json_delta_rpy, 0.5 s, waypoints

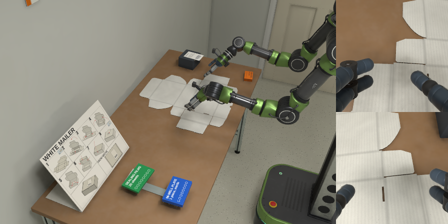R 714 -165 903, 64 0 -77, 0 -100 0, 92, tips 0 -55 145, 12 54 147, -12 54 147. L 699 189 906, 64 0 -77, 0 -100 0, 45, tips 0 32 145, 12 -30 147, -12 -30 147. Base. Camera 209 1590 2063, 31 -71 -63, -91 -40 0

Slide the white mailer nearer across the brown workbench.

{"right": {"position": {"x": 31.0, "y": -16.5, "z": -40.9}, "rotation": {"roll": 0.1, "pitch": -3.6, "yaw": 0.8}, "thumb": {"thumb_x": 0.0, "thumb_y": 0.3, "thumb_z": 0.2}, "index": {"index_x": 0.0, "index_y": -0.1, "index_z": -0.1}, "middle": {"middle_x": 0.0, "middle_y": -0.1, "middle_z": -0.1}}, "left": {"position": {"x": 31.7, "y": 0.9, "z": -42.2}, "rotation": {"roll": 0.1, "pitch": -3.6, "yaw": 0.8}, "thumb": {"thumb_x": 0.0, "thumb_y": 0.4, "thumb_z": 0.5}, "index": {"index_x": 0.0, "index_y": -0.3, "index_z": 0.1}, "middle": {"middle_x": 0.0, "middle_y": -0.3, "middle_z": 0.1}}, "base": {"forward": 0.2, "left": 0.0, "turn_left": 0.0}}
